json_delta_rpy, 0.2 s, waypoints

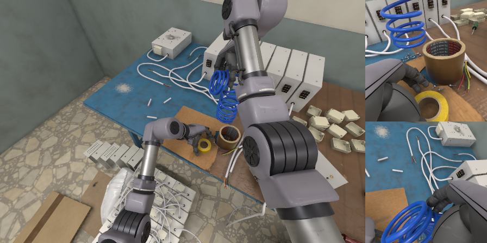R 687 -92 280, -37 -3 -93, 87 35 -36, 70, tips 15 3 124, 24 89 125, 5 88 125, -14 81 122, -35 80 109. L 563 -51 23, -22 -38 -90, -86 52 -1, 86, tips 15 4 124, 25 -97 126, 5 -97 125, -11 -40 66, -27 -38 60. Base. Head 6 54. Camera 232 7 647, 58 6 -81, 10 -99 0

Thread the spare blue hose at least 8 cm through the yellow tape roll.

{"right": {"position": {"x": -0.1, "y": 0.0, "z": 0.2}, "grip": 0.57, "thumb": {"thumb_x": -0.1, "thumb_y": 6.3, "thumb_z": 0.2}, "index": {"index_x": 0.0, "index_y": -4.6, "index_z": 0.3}, "middle": {"middle_x": 0.0, "middle_y": -3.1, "middle_z": -0.2}, "ring": {"ring_x": -0.1, "ring_y": -1.0, "ring_z": -0.1}, "little": {"little_x": -0.4, "little_y": 0.2, "little_z": 0.0}}, "left": {"position": {"x": -0.3, "y": 0.1, "z": -0.8}, "rotation": {"roll": 0.1, "pitch": 0.2, "yaw": 0.0}, "grip": 0.79, "thumb": {"thumb_x": 0.0, "thumb_y": -7.0, "thumb_z": 0.0}, "index": {"index_x": -1.0, "index_y": 6.0, "index_z": 0.0}, "middle": {"middle_x": 0.0, "middle_y": 7.0, "middle_z": 0.0}, "ring": {"ring_x": -0.5, "ring_y": 0.0, "ring_z": 0.1}, "little": {"little_x": 0.4, "little_y": -0.1, "little_z": 0.3}}, "base": {"forward": 0.0, "left": 0.1, "turn_left": 0.0}}
